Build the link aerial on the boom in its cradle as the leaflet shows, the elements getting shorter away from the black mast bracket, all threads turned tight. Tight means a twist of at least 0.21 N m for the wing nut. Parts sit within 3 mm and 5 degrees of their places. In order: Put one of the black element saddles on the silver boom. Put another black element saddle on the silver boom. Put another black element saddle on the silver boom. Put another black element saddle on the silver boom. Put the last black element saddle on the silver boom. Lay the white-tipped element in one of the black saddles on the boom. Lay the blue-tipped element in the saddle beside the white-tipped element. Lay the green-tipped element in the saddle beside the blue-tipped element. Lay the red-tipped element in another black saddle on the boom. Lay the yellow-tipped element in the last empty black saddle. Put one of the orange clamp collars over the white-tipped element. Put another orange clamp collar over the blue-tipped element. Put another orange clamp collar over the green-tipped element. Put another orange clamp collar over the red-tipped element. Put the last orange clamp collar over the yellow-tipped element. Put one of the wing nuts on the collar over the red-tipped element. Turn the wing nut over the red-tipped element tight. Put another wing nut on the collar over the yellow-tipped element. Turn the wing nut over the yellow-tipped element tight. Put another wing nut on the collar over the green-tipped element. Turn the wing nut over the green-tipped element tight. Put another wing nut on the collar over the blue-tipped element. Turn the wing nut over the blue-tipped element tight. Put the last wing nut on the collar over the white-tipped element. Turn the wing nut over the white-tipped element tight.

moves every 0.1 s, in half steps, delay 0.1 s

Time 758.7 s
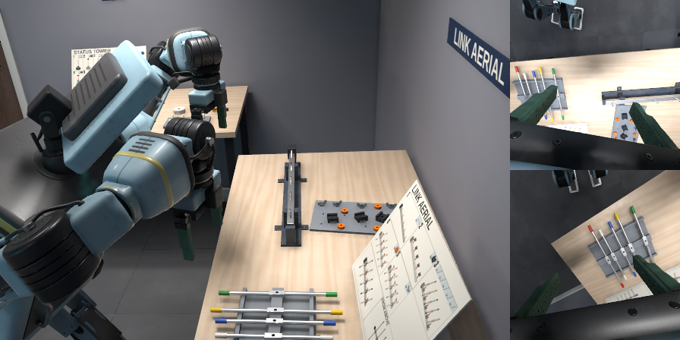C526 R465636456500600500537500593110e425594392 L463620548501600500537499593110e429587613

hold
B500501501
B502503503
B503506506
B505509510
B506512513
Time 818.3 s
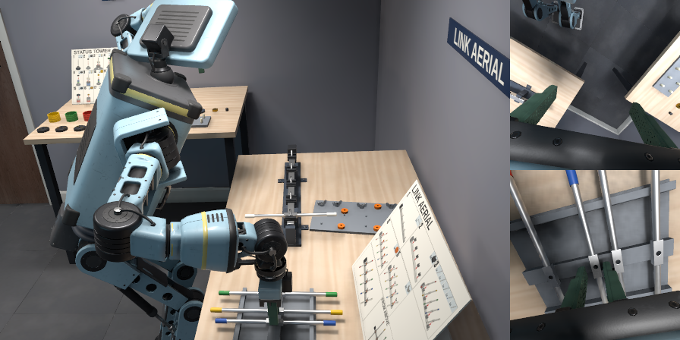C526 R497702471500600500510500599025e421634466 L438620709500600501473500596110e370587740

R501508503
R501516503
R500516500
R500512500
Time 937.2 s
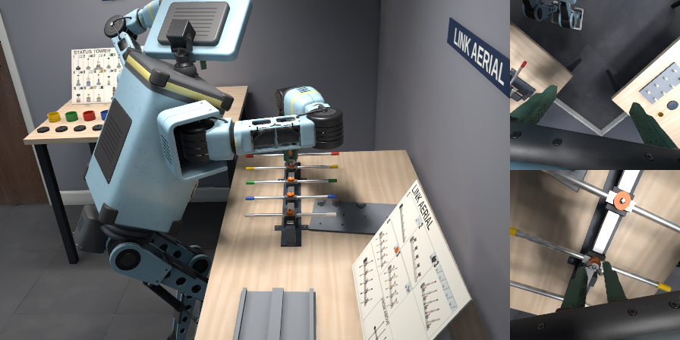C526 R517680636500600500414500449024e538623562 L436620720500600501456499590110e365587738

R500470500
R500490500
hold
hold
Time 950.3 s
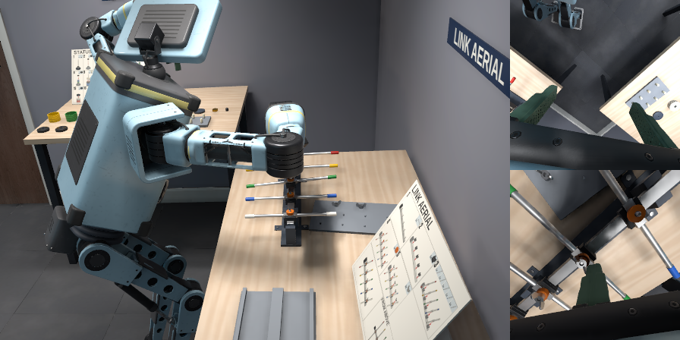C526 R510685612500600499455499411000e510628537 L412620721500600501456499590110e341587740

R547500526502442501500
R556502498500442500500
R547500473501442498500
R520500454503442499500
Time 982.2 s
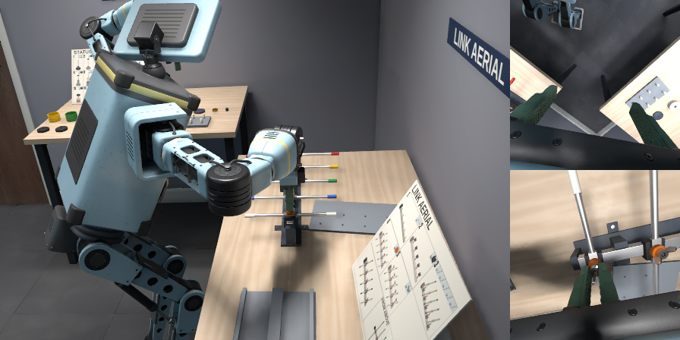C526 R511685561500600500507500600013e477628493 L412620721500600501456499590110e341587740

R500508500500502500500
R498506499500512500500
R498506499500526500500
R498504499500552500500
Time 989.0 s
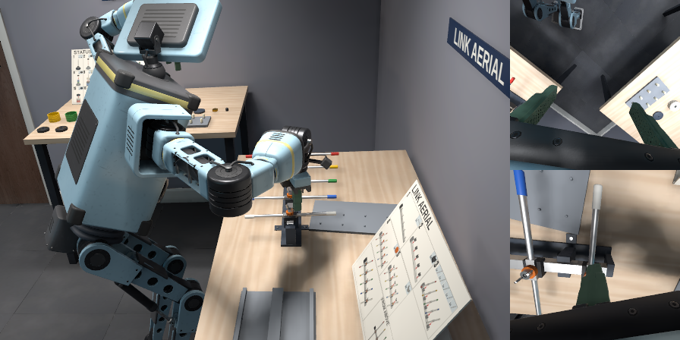C526 R517685559500600500525500403000e477629493 L412620722500600501456499590110e341587740

hold
R496500498
R484500484
R467500473
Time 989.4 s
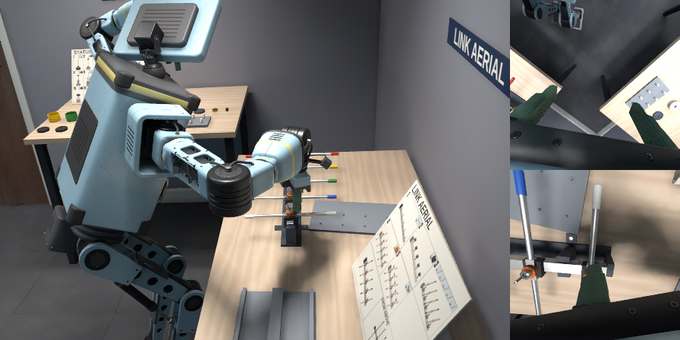C526 R516685559500600500524500403000e475628492 L412620722500600501456499590110e341587740

R454500484
R449502506
R461502534
R481500551
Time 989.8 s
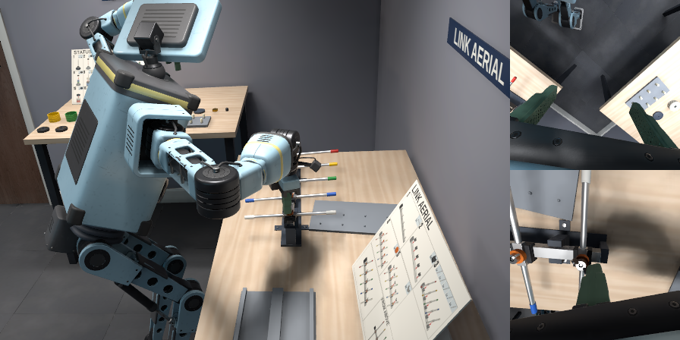C526 R507685557501600500524500403000e472627490 L412620721500600501456499590110e341587740

R509500555
R534500541e553506536
R547500514
R549496490
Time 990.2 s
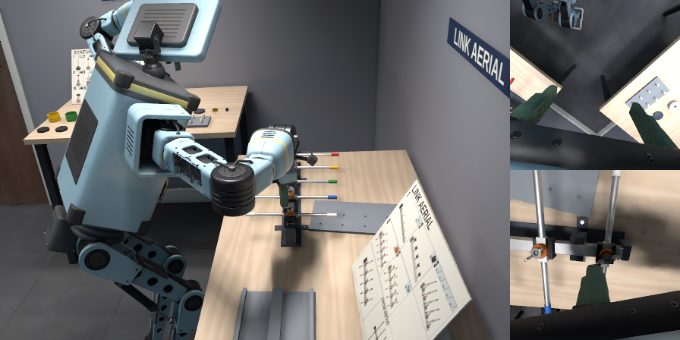C526 R510685567500600500524500403000e481629496 L412620721500600501456499590110e341587740

R532484488
R511472492500500500524
R491480488
R477494479
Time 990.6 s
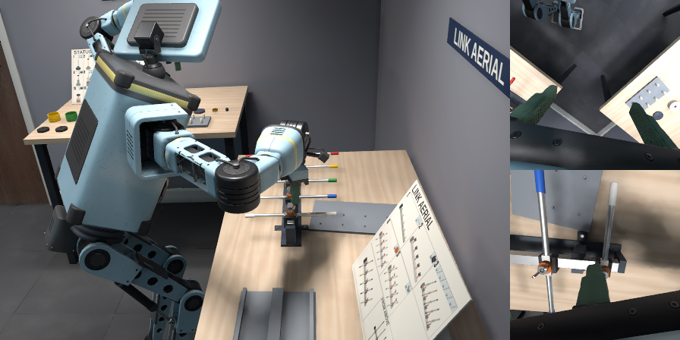C526 R515682564500600500524500403008e480628495 L412620721500600501456499590110e341587740

R478502481
R488502489
R496502495
hold
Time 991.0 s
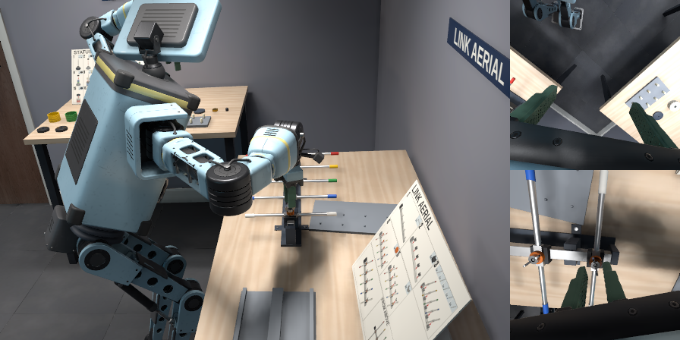C526 R512682561500600500524500403024e477628493 L412620721500600501456499590110e341587740

hold
hold
R500514500
R499526502
R500526500
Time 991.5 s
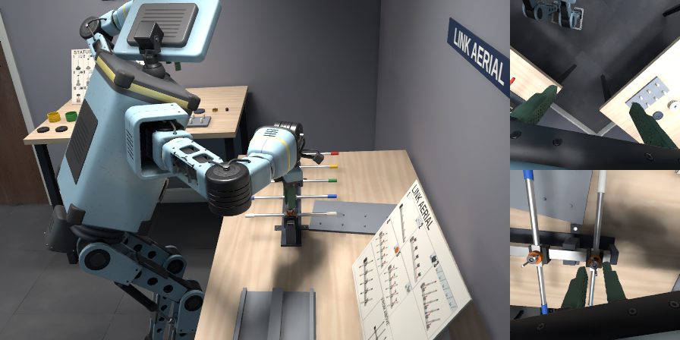C526 R512684561500600500524500403024e477628493 L412620721500600501456499590110e341587740

R500518500
hold
hold
R500500500500500500497
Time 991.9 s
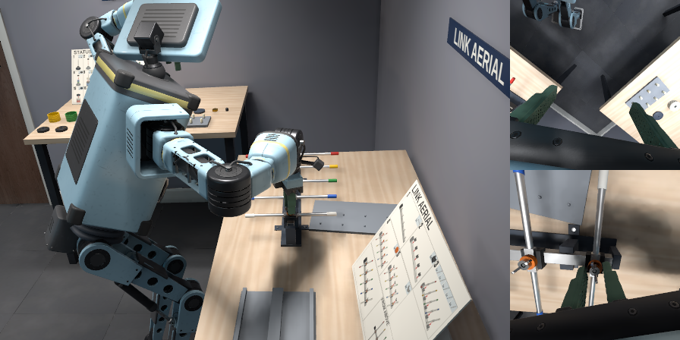C526 R511687561500600500524500403024e477628493 L412620721500600501456499590110e341587740

hold
R500500500500500500497
R500500500500500500497
R500500500500500500497
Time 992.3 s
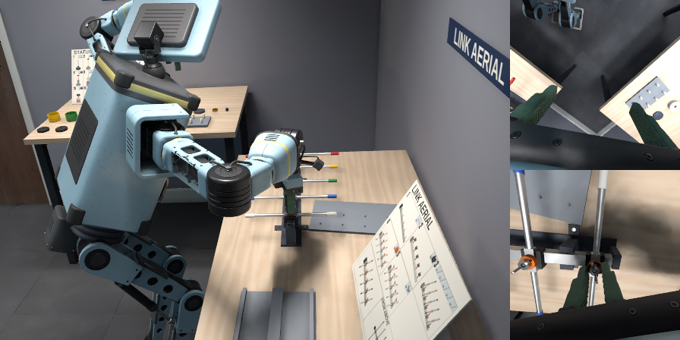C526 R511687561500600500524500403018e477629493 L412620721500600501456499590110e341587740

R500500500500500500497
R500500500500500500497
R500500500500500500497
hold
R500500500500500500497
R500500500500506500500
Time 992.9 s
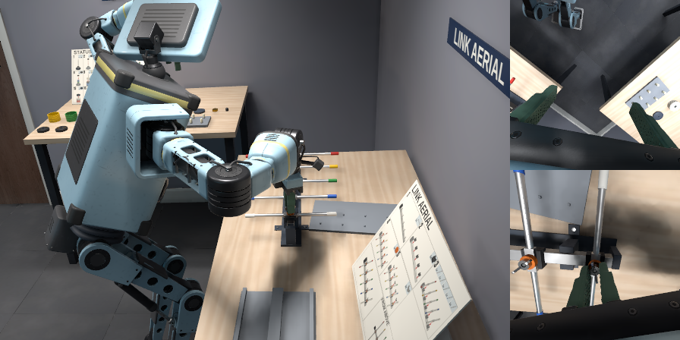C526 R511687561500600500524500403014e477629493 L412620721500600501456499590110e341587740

R500500500498540499500
R500500500498576499497
R501500498500594500500
R501500498500598500500
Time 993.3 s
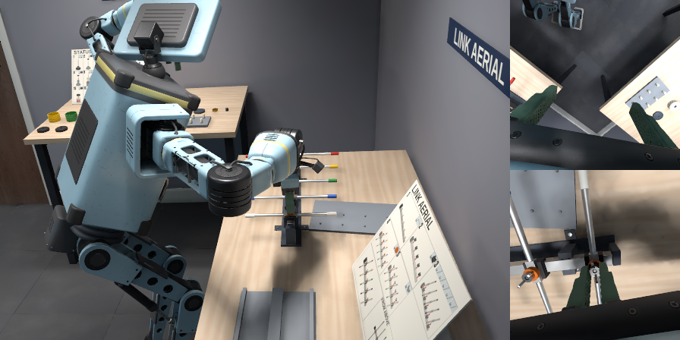C526 R511687561500600500486500401014e477629493 L412620721500600501456499590110e341587740

R501500498499598502500
R500500500499596502497
R500500500500596500500
R498500499500596500500
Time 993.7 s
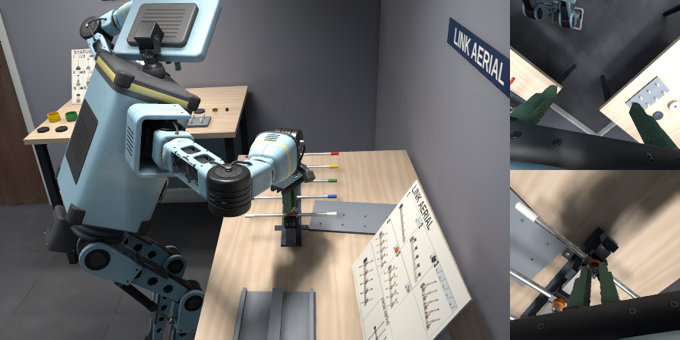C526 R512687561500600500423500436014e477629493 L412620721500600501456499590110e341587740

R498500499499598502500
R500500500499598502500
R500500500499598502500
R500500500500592500500
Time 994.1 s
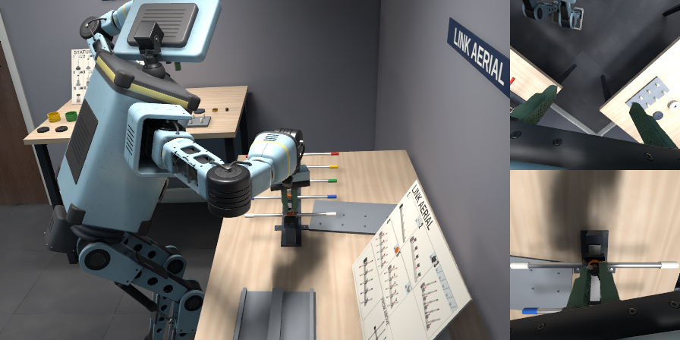C526 R511687561500600500400500502014e477629493 L412620721500600501456499590110e341587740

R500500500500560500500
hold
R500500500499508502506
hold
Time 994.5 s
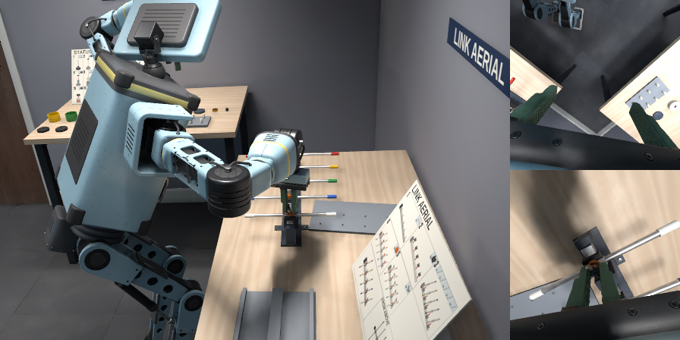C526 R511687561500600500406500535015e477629493 L412620721500600501456499590110e341587740

hold
hold
hold
R500500500500504500510
R500500500500504500509
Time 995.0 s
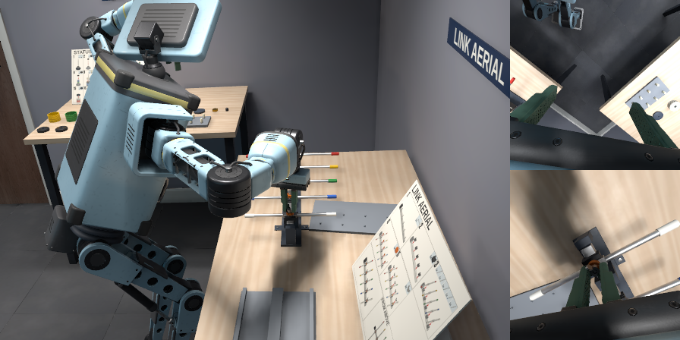C526 R511687561500600500407500536022e477629493 L412620721500600501456499590110e341587740

hold
hold
R508478493500500500535
R523438483
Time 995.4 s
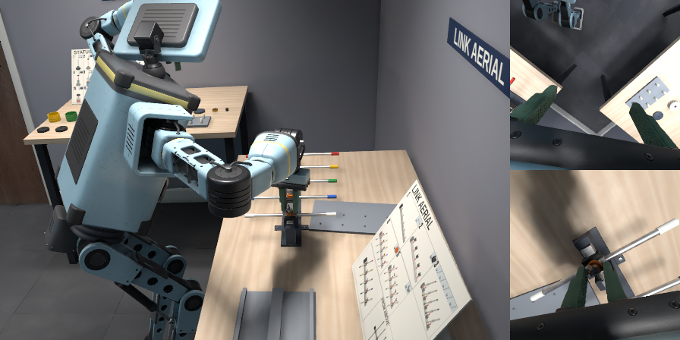C526 R512686561500600500407500537024e477629493 L412620721500600501456499590110e341587740

R539410469
R556400455
R562404452
R558416456
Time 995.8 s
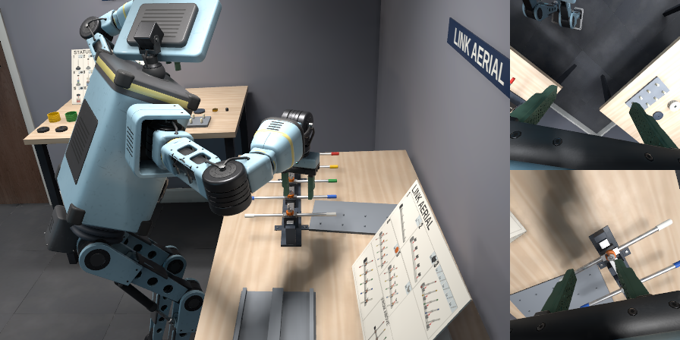C526 R521667553500600500407500537059e477626493 L412620721500600501456499590110e341587740

R540442467
R517474486
R504494497
hold
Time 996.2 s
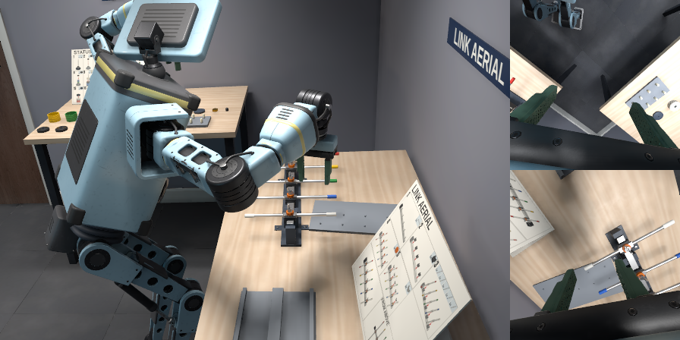C526 R528657548500600500407500537059e479626494 L412620721500600501456499590110e341587740

hold
hold
hold
hold
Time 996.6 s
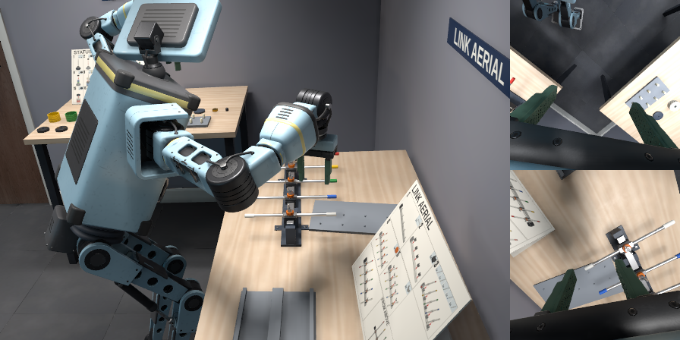C526 R528657547500600500407500537059e479626494 L412620721500600501456499590110e341587740

hold
hold
hold
hold
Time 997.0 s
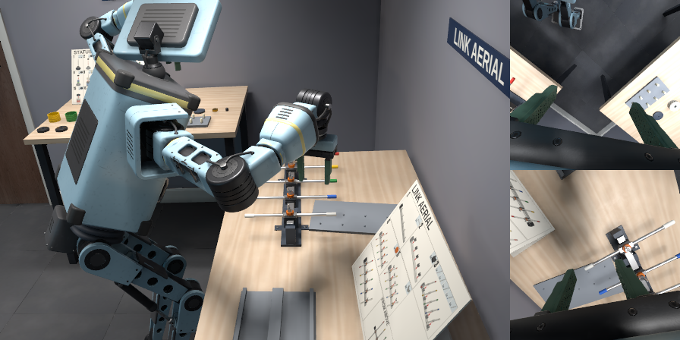C526 R528657548500600500407500537059e479626494 L412620721500600501456499590110e341587740

done
